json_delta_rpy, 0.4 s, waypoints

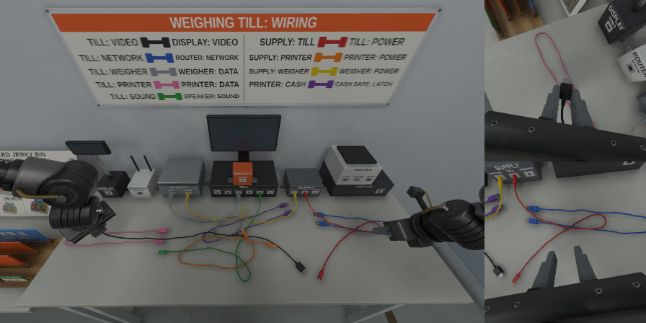R 414 -428 148, 41 8 -91, 17 -99 0, 30. L 435 460 127, 29 39 -87, 80 -60 0, 19. Base. Head 0 42. Camera 134 -1 681, 74 0 -67, 0 -100 0

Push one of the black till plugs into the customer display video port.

{"right": {"position": {"x": -0.1, "y": 0.4, "z": 0.5}, "rotation": {"roll": -0.1, "pitch": 0.0, "yaw": 0.0}}, "left": {"position": {"x": 66.1, "y": 98.1, "z": -40.6}, "rotation": {"roll": 0.3, "pitch": -0.2, "yaw": -27.1}, "grip": 0.00}}
